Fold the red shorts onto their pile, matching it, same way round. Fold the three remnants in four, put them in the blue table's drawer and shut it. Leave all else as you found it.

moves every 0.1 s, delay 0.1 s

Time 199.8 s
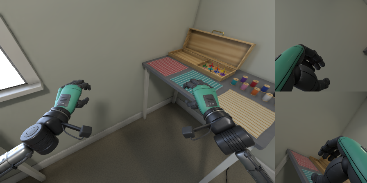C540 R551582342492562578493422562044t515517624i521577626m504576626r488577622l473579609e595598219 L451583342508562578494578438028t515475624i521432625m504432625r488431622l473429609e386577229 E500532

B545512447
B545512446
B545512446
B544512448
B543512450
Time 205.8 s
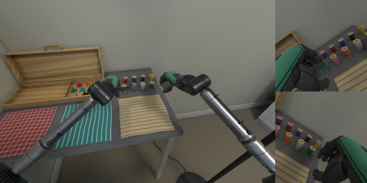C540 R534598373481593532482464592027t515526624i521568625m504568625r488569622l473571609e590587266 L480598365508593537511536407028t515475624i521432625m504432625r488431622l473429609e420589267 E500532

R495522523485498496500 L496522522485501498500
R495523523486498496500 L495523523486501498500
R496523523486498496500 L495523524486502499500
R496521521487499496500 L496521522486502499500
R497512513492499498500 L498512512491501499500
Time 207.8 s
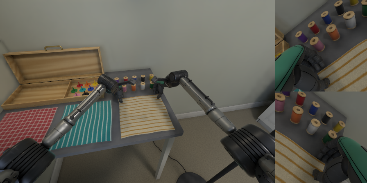C540 R531623386488599497475500597028t515525624i521568625m504568625r488569622l473571609e571576285 L479622377512599501509500400028t515475624i521432625m504433625r488431622l473429609e432583279 E500532

Rt500502500i500499500m500498500r500497500l500497500 Lt500497500i500502500m500501501r500503500l499503500
R500502499t500506499i500496500m500495500r500495500l500495500 L500502499t500495500i500504500m500504501r500506500l499505500
Rt500506500r500495500l500495500 L500502498t500495500
R501502498i500496500m500495500r500495500l500495500 L500502497t500495500i500504500m500505500r500506500l500505500
R501502497t500503500i500496500m500496500r500495500l500495500 L501503497t500496500i500504500m500505500r500506500l500505500
R501502496t500504500i500496500m500496500r500495500l500495500 L501503496t500496500i500504500m500505500r500506500l500505500
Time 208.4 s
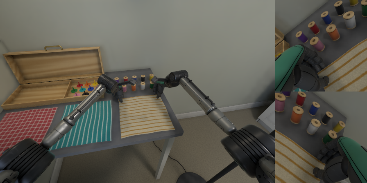C540 R531623386488599498475499597018t515531624i521564625m504563625r488564622l473566609e571576284 L479622377512599502509501400019t515470624i521436625m504436625r488437622l472435609e432584278 E500532

R501502496t500505500i500496501m500496501r500495500l500495500 L501502496t500495500i500504500m500504500r500506500l500505500
R501502496i500496500m500496501r500495500l500495500 L500502496t500495500i500504500m500504500r500506500l500505500
R501502496t500505500i500495500m500496501r500495500l500495500 L500502496t500495500i500504500m500504500r500506500l500505500
R501503496t500505500i500494500m500495500r500495500l500495500 L500502496t500495500i500504500m500504501l500505500
R501503496t500505500i500495500m500495500r500495500l500495500 L500502496t500495500i500504500m500504501l500505500
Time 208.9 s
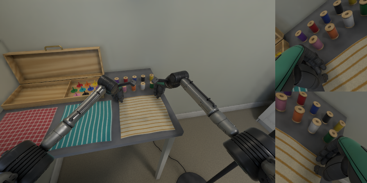C540 R531623384488599498475499597006t515536625i521558625m504557625r488556622l473558609e573578283 L479622375512599501509500400006t515463625i521442625m504443625r488446622l472442609e431584277 E500532

Rt500505500i500494500m500495500 L500502497t500495500i500505500m500504501
R501502498t500502499i500498499m500501500 Li500505500m500504500
R501502498t501512496i500493497m500498499 L500502498t500498499i500501500m499500500
Rt502526488i499486493m500495497 Lt501488496i500506498m500502499
Rt503529486i499483493m500492497 L500502499t501483493i500508496m500503498
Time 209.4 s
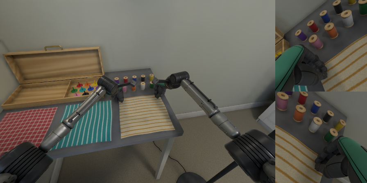C540 R531623383488599498475499597000t515542624i521553625m504553624r488551622l473553609e573578282 L479622374512599501509500400000t515458625i521447626m504448625r488449622l472447609e431585277 E500532

Rt502519492i499488496m500496499 Lt502481492i499510496m500504498
Rt502508497i501492498m500499500 Lt501492497i499505498m500502500
Rt502499500i504497499m500501501 Lt501498500i499503499m500500501
Rm500502501 L500501499500500500500t500500499i500502500l500499500
R497496499501498499500t500492501i500505501m500508502r499506501l499506501 L504497499501502501500t500506500i501496500m500493501r499494501l499493501
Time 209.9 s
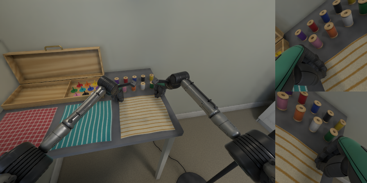C540 R531623383488599497475500597000t515545623i522553626m504551624r488551622l473553609e574578282 L479622374512599501509500400000t515455624i521446626m504449624r488449622l472447609e431585277 E500532

R494491497502496498500t500481501i501518502m500513501r500515501l499513501 L507493499502504502500t500519501i501485501m500487501r499485501l499484502
R496491497t500473501i500521501m500523501r500525501l499520501 L505492499t500527501i500481501m500476501r500476500l499480501
R499495497t500477500i499520499m500518500r501520500l500521499 L501495498t500523500i500481500m500482500l501480499
R500498497i499511498m500514500r500511499l501514499 L500497497m500486500l501488499
R500499497r500505499l501508499 L501499497r500495499l501493499
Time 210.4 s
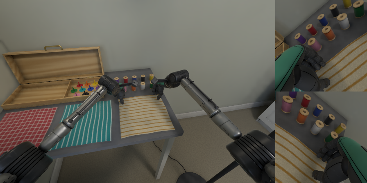C540 R530620382490599499472498596037t515520625i522573627m504572626r487573623l472572610e574579282 L481620373510599503505502400036t515479625i521428627m504428626r487428622l471427610e431585277 E500532

Rt500499500m500502500r500502499
Ri500499500
Ri500499500 Lr500499500
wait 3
R500501500 L500501500
R500504500 L500503500
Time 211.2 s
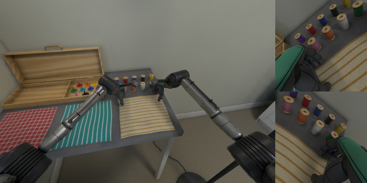C540 R530620381490599499472498596047t515516624i521577626m504577626r488578622l473580609e575579281 L481620373510599503505502400046t515484624i522423626m504422626r488422622l472420609e430585276 E500532

R500505500 L500505500
R500505500 L500506500
R500505500 L500504499
R500504499 L500502499
R500502499
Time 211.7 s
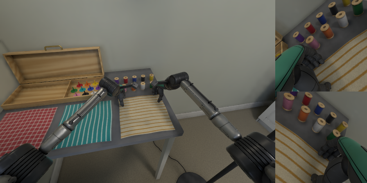C540 R530623381490599499472498596046t515516624i521577626m504577625r488578622l473580609e574579281 L481622373510599503505502400046t515484624i522423626m504422625r488422622l472420609e431586276 E500532

hold
R500502500500500500500 Lm500501500
Rt501501500
Rt501503500i500497500m500497500r500497500l500498500 Lt500497501i499505500m500503500r500503500l500502500
Rt500505500i500495500m500495500r500495500l500496500 Lt500495501i499507500m500505500r500505500l500504500
Ri500494500r500495500l500496500 Lm500505500r500505500l500504500
Rt500505500i500494500m500495500r500495500l500496500 Lt500494500i500507500m500505500r500505500l500504500
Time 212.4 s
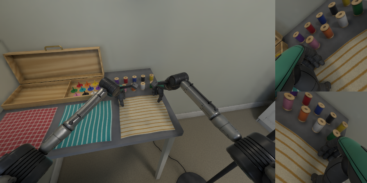C540 R530623381490599499472498596042t515517624i521574626m504574625r488574622l473577609e574580281 L481622373510599503505502400041t515482625i521428626m504425625r488426622l472423609e431586276 E500532

Rt500505500i500494500m500495500r500495500l500496500 Lt500494500i500507500m500505500r500505500l500504500
Ri500494500m500495500r500495500l500496500 Lt500494500i500507500m500505500r500505500l500505500
Rt500505500i500494500m500495500r500495500l500496500 Lt500493500i500507500m500505500r500505500l500505500
Rt500506500i500494500m500495500r500495500l500495500 Lt500493499i500507499m500505500r500505500l500505500
Rt500506500i500494500m500495500r500495500l500495500 Lt500492499i500507499m500505500r500505500l500505500
